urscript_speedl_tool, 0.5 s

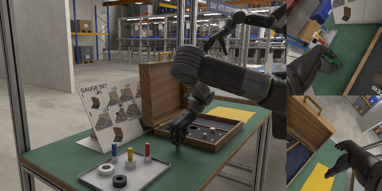R 409 84 1400, 0 100 0, -85 0 53, 96, tips 15 -12 123, 21 106 124, 4 106 125, -13 107 122, -28 104 102. L 147 428 963, 0 100 0, 93 0 38, 13, tips 15 -32 125, 24 -60 126, 6 -60 125, -10 -40 67, -21 -39 60. Base. Camera 473, 0 23 97, 100 0 0

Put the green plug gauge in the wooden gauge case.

speedl(in_tool([0.000, 0.000, 0.000, 0.00, 0.00, 0.00]), a=5) # right
rq_move(0) # right
set_thumb([0.000, 0.000, 0.000]) # right
set_index([0.000, 0.000, 0.000]) # right
set_middle([0.000, 0.000, 0.000]) # right
set_ring([0.000, 0.000, 0.000]) # right
set_little([0.000, 0.000, 0.000]) # right
speedl(in_tool([0.006, 0.001, -0.024, 0.00, 0.00, 0.01]), a=5) # left
rq_move(255) # left
set_thumb([0.002, -0.024, -0.007]) # left
set_index([-0.001, 0.014, -0.003]) # left
set_middle([0.000, 0.008, -0.004]) # left
set_ring([0.000, 0.000, -0.010]) # left
set_little([0.001, 0.000, -0.009]) # left
set_base([0.000, 0.000, 0.000])
